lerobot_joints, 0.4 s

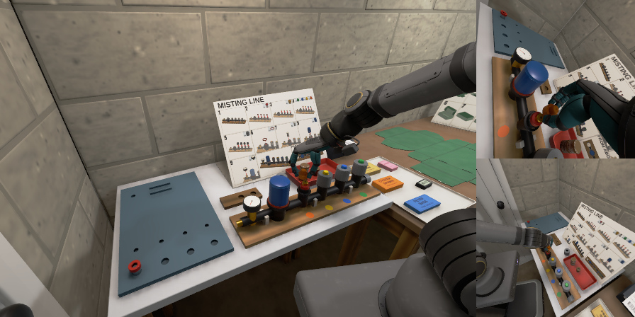R joints -72 -13 -67 130 30 35 -74, 394 99 948, 0 1 -100, 57 82 0, 18, tips 13 23 105, 20 53 105, 6 53 105. Torso joints 505. Camera -81 320 1283, 86 -8 -50, -11 -99 -3
{"j1.pos": -72.4, "j2.pos": -13.2, "j3.pos": -67.5, "j4.pos": 130.4, "j5.pos": 30.2, "j6.pos": 34.8, "j7.pos": -74.5, "grip.pos": 22, "thumb_x.pos": 13.0, "thumb_y.pos": 23.1, "thumb_z.pos": 104.5, "index_x.pos": 19.8, "index_y.pos": 53.4, "index_z.pos": 105.1, "middle_x.pos": 5.7, "middle_y.pos": 53.4, "middle_z.pos": 105.3, "t1.pos": 504.9}

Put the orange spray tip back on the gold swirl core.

{"j1.pos": -67.8, "j2.pos": -16.7, "j3.pos": -63.5, "j4.pos": 132.5, "j5.pos": 25.5, "j6.pos": 34.6, "j7.pos": -72.0, "grip.pos": 3, "thumb_x.pos": 14.0, "thumb_y.pos": 34.2, "thumb_z.pos": 101.8, "index_x.pos": 19.0, "index_y.pos": 47.8, "index_z.pos": 103.7, "middle_x.pos": 5.4, "middle_y.pos": 47.7, "middle_z.pos": 103.1, "t1.pos": 504.9}
